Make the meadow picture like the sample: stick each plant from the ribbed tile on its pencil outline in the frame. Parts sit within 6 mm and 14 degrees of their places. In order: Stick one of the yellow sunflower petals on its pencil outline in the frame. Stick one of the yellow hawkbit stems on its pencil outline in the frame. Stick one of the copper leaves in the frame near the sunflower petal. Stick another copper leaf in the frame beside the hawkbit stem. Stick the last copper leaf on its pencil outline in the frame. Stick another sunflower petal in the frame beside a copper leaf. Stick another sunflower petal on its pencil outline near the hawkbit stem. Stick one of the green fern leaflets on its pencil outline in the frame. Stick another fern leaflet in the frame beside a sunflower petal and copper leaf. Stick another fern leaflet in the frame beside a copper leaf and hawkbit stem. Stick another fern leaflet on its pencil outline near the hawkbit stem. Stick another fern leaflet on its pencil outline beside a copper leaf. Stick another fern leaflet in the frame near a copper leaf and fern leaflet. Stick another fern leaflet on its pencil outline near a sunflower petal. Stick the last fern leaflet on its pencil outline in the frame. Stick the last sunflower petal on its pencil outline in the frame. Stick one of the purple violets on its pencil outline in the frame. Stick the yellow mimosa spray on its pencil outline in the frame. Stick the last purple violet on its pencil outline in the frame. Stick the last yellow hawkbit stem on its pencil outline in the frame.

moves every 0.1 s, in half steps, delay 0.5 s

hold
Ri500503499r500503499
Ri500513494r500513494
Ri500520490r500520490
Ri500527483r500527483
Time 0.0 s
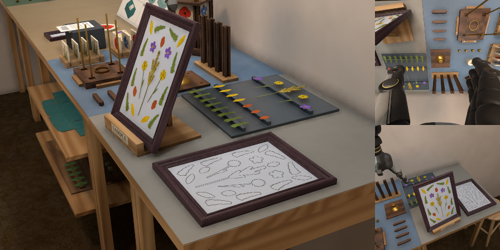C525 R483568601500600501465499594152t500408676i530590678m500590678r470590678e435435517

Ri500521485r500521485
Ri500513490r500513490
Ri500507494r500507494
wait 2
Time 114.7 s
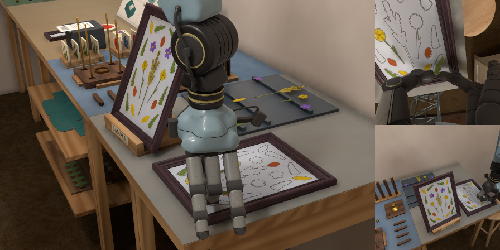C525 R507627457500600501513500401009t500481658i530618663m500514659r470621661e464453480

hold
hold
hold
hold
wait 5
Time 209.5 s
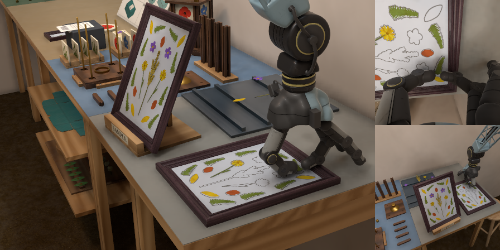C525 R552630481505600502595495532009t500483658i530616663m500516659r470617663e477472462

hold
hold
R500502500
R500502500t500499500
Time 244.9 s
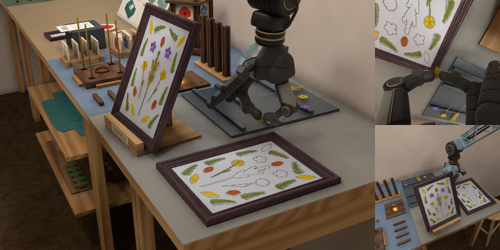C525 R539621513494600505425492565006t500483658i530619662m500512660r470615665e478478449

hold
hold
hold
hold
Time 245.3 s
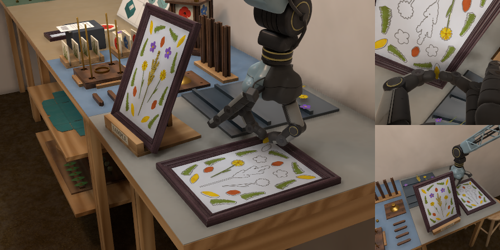C525 R540627508493600506422491562006t500483658i530619662m500512660r470615665e479483445

hold
R498508502502500502500
R499516504505498505500
R498518502
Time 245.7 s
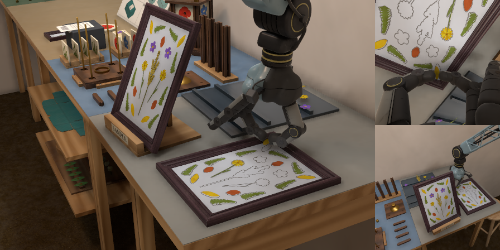C525 R540627507493600505422491562006t500483658i530619662m500512660r470615665e479484444

R498512500
R498506502
hold
hold
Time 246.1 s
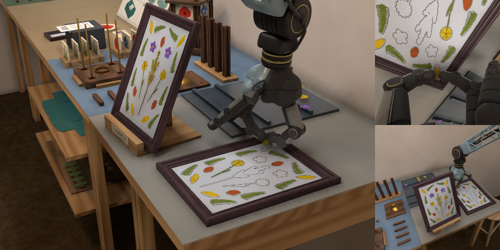C525 R540629508491599507422489561006t500483658i530619662m500512660r470615665e480486443

hold
Ri500501499r500505496
Rr500502499
Rt500499500i500501500m500501500r500500501
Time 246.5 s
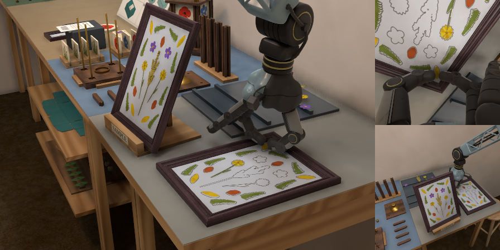C525 R539630508491599507422488561006t500483658i530619662m500512660r470615665e480488443

R498498500500498500500i500501499
R496498499500488500500t500498500m500502500
R492498499498476500500t500496500i500504497m500505500r500504497
R490500500498468498500i500505496r500507494
R490500502500468498500i500505496
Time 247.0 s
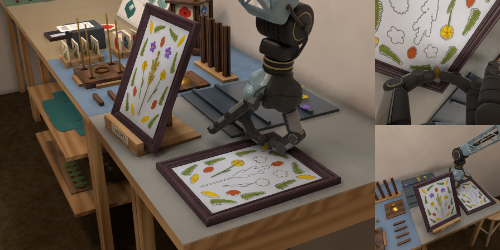C525 R539630508491599507422488561006t500483658i530617663m500512660r470616664e480488443

R490500502500468498500
R490500500500468498500r500505496
R490500502500470498500i500501499
R490500500500470498500m500501500r500505496
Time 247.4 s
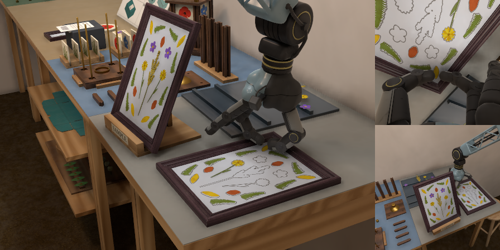C525 R538630508490599506415489551012t500481658i530620661m500516660r470617664e480488443

R490500500500468498500i500502498
R492502499500470498500
R496506501500482498500r500502498e501508496
R498510500
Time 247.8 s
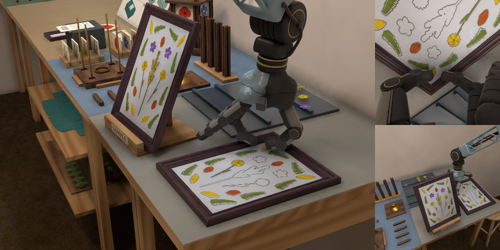C525 R536630508491600503405490529015t500479657i530623658m500518660r470621660e480488443

hold
hold
R500496502t500497502m500503501
R507488507t500493502m500506501
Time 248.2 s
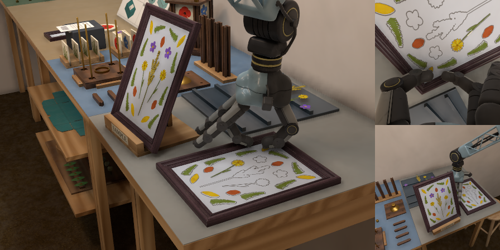C525 R534630508492600501401492507016t500479658i530623659m500519660r470623659e480488442

R522476520500508500500
R539470536500516500500t500496500m500503500
R553470557498524500500
R562474572498530498500
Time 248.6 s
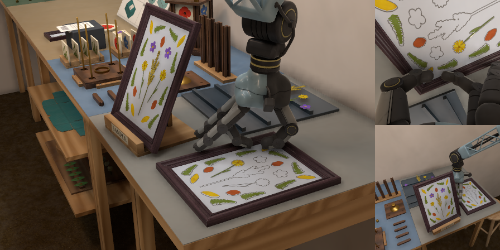C525 R534631508493600501400493506017t500479657i530623659m500519660r470623659e480488442

R562478584499536496500e521518569
R555480588499540496500
R547484591499544496500
R540486598499546496500
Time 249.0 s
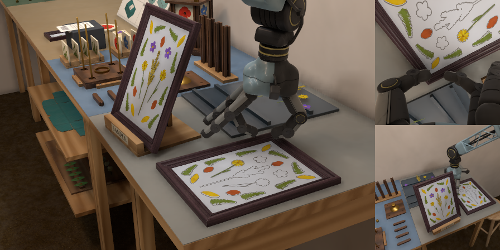C525 R542625516492600501402492517027t500474658i530623659m500524660r470623659e482488448

R533488602497546496500
R525490601497546496500
R515492605499546496500
R507494604499546496500e497516586
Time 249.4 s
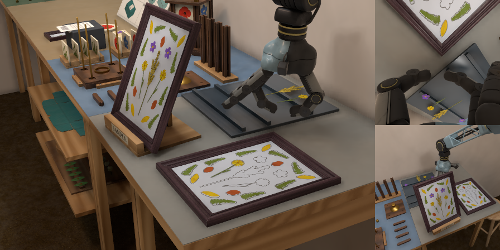C525 R554621535494600503411494545027t500473658i530623659m500524660r470623659e486493465

R497496604497546496500e493516585
R488498604497544496500
R481500605497542496500
R474504600498540498500
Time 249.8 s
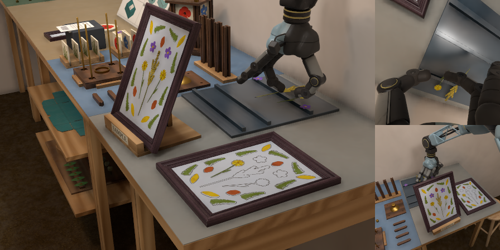C525 R560618557496600503433496574027t500473658i530623659m500524660r470623659e487496486

R465510596500534498500
R461514586500530498500
R464516570500520498500
R472520548500512498500
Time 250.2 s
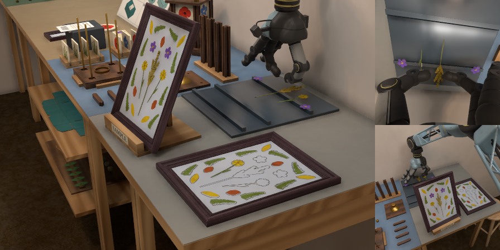C525 R557618580499600501461498592027t500473658i530623659m500524660r470623659e485500505

R484518525
R494514509e502512502
hold
hold
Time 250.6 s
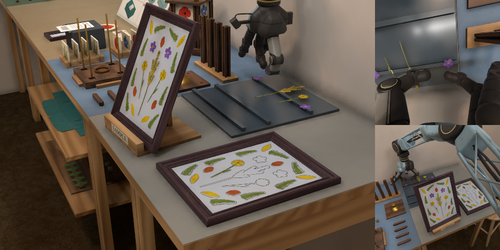C525 R550621599500600500483499598027t500473658i530623659m500524660r470623659e480503520

hold
hold
R500512500500502500500
R500522498500504502500
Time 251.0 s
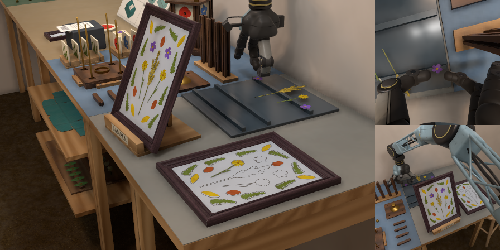C525 R547624602500600500485500599027t500473658i530623659m500524660r470623659e480505522

R498522500
R500514500
R498508500
hold
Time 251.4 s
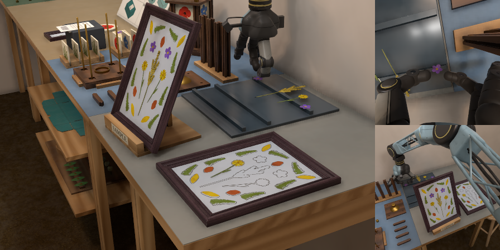C525 R547625602500600501486499599027t500473658i530623659m500524660r470623659e480505523

Rt500501500
hold
Rt500503500i500502498m500499500r500502498
R500504498t500505500m500495500
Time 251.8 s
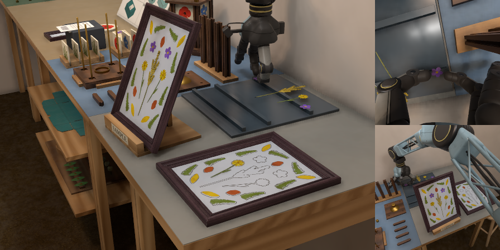C525 R547628602499600501487499599027t500473658i530623659m500524660r470623659e480508523

hold
Rm500496501
Rt500503501m500499501
Rt500498500i500502498m500499500r500502498
Ri500501499m500499499r500500499
R498504500i500500499r500499500
R498500498t500501500i500500499m500498500
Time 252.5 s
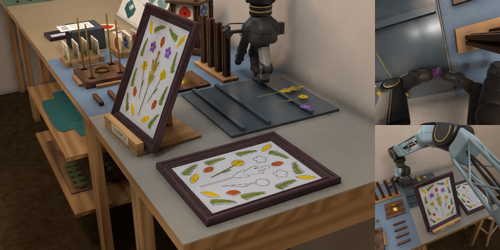C525 R547628602499600501487499599019t500478658i530622660m500520660r470622659e480508523

hold
R500498498i500503497r500504496
R500494500
R500490500i500505496r500505496
R501484496
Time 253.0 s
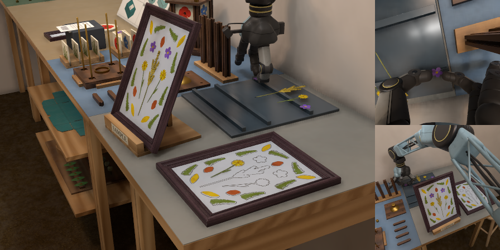C525 R547628602499600501487499599019t500477657i530619662m500519659r470617663e480508523

R504480487
R506476466m500498499
R508474444
R509474415
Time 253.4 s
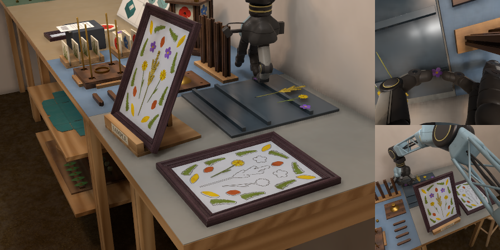C525 R547627602499600501487499599019t500477657i530615665m500519660r470615665e480507523

R510478399
R506484391502500500500e510452409
R502488390502500502500
R498490391
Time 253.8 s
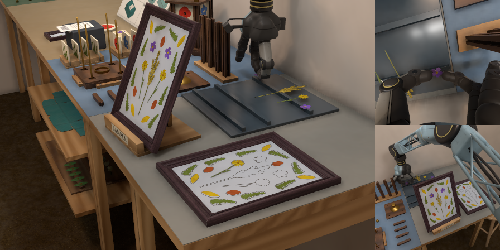C525 R548623597500600501487499599019t500477658i530619662m500519660r470619662e481501517

R496494391500498502500
R492496392
R490496390502500502500
R486498391
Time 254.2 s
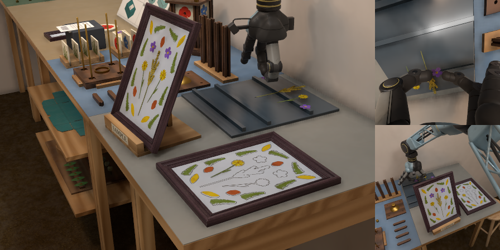C525 R550619576500600502486498599019t500477658i530619662m500519660r470619662e483489499

R482500391
R479502394500498502500e486474421
R476504393e483478420
R474508393e480478424
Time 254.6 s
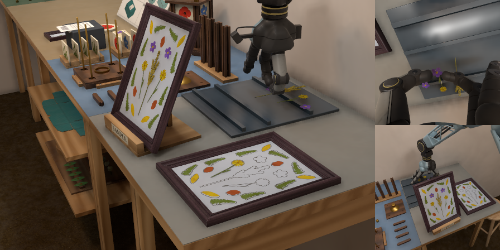C525 R549618552500600503486497599019t500477658i530619662m500519660r470619662e482481482

R471510396502500502500e479480429
R468516402e480484435
R469522408e481490442
R471528430e490500457
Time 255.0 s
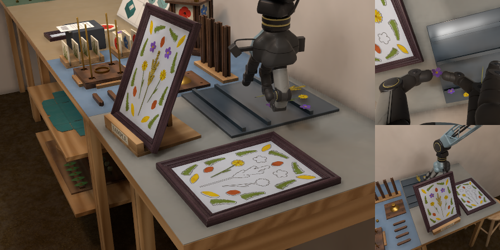C525 R545618528499600504485496599019t500477658i530619662m500519660r470619662e478474465

R479530453
R489524474
R494518491
R500508498
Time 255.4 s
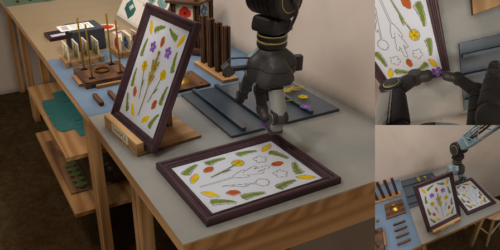C525 R539621506499600505485495599019t500477658i530619662m500519660r470619662e474471450

R500502500
hold
hold
R502508500500502500500
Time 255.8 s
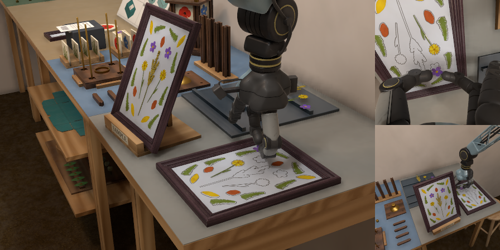C525 R535626497499600505485495599019t500477658i530619662m500519660r470619662e474472446

R504516499500504498500
R504516501
R502510502500502500500
R500506500
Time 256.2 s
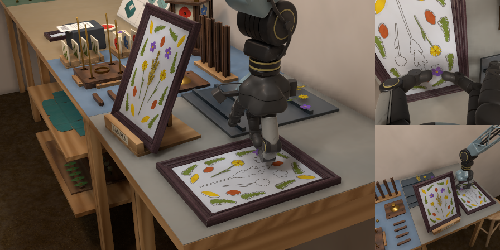C525 R535627497499600505485495599019t500477658i530619662m500519660r470619662e474472446

hold
hold
hold
R500500498i500501500m500499500r500501499
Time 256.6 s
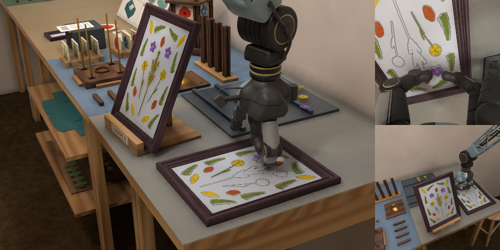C525 R536630497499600505487495599019t500477658i530619662m500519660r470619662e475474448

R500502498t500499500i500501500m500499500r500501500
R500500500m500501500
R500498500
R500496500t500497500i500501500m500504500r500502498
Ri500502498m500504500r500504497
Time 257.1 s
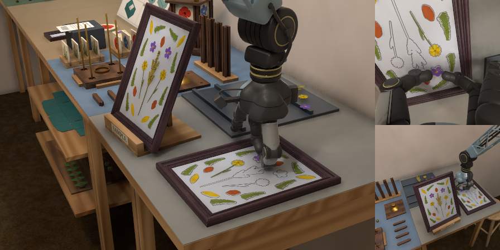C525 R536630497499600505487495599019t500477658i530619662m500519660r470618663e476474448

R500498500i500504497r500504496
Rr500503497
Ri500502498r500502498
Ri500501499r500502498
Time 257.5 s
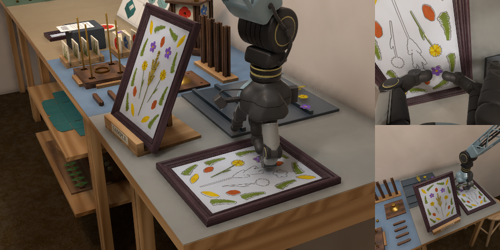C525 R536630496499600505487495599021t500476658i530620661m500521660r470619662e475474447

R498500502i500503497
R496500511502500500500
R496498521
R494498525504500501500
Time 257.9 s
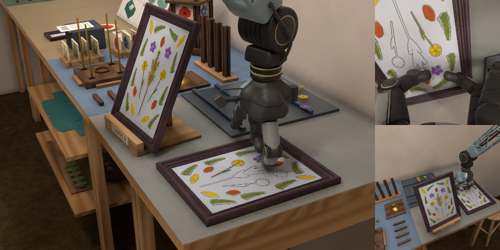C525 R536630496499600505487495599026t500474657i530623659m500524660r470623658e475474447

R494500525
R497506515
R499510506
hold
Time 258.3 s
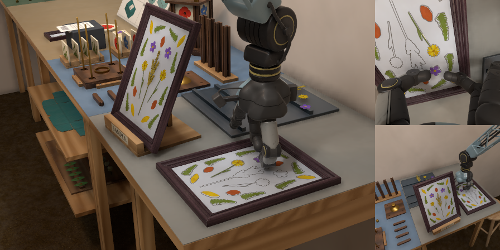C525 R535630499499600506487494599026t500474658i530622659m500524660r470624657e476474448

hold
R501494504
R504484509t500499502
R509472527500498500500
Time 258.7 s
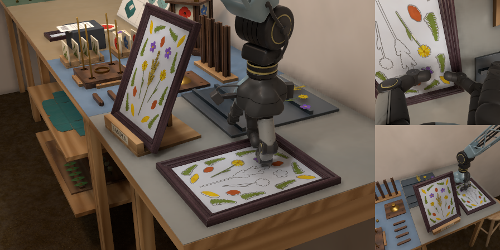C525 R535631502499600507487493599026t500474657i530622659m500524660r470624657e476475449

R517464548500496500500
R527464572500492500500t500501500
R534470587498490498500
R536476599496490499500e519520562
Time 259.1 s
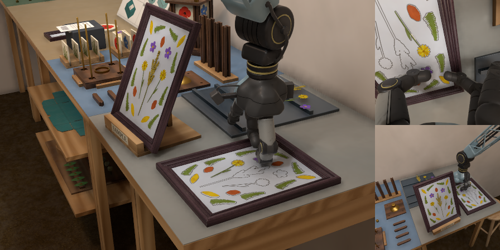C525 R535629503499600507487493599026t500474658i530622659m500524660r470624657e476474450

R537480601496490499500e522528563
R536486599498488498500e520530567
R537488601498486498500
R537492601498488498500
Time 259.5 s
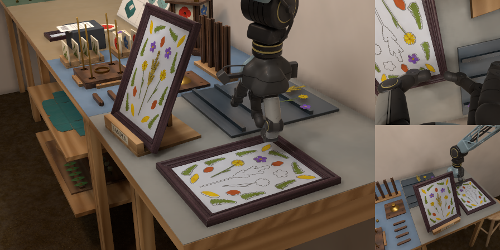C525 R540622517499600507482493598026t500474658i530622659m500524660r470624657e477474458

R539494601498488498500
R536498599498488498500
R537500601498488498500
R536506599497490496500
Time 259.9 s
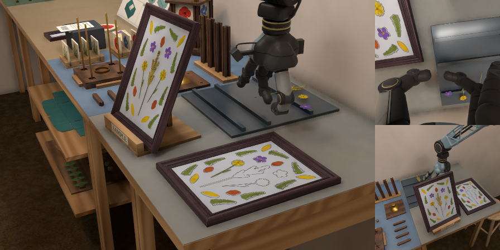C525 R548619539499600504473496596026t500474658i530622659m500524660r470624657e482481473

R533512592497492496500
R525520573500494498500
R518524552500496498500
R511522526
